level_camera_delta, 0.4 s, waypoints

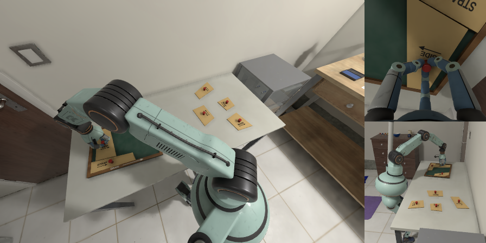R -452 650 285, -1 100 0, -99 -1 -13, 9, tips 0 -10 146, 12 7 146, -11 7 146. Base. Camera 680, 0 83 55, 100 0 0

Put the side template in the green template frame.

R481500493500500500515t501524485i466483473m532483473
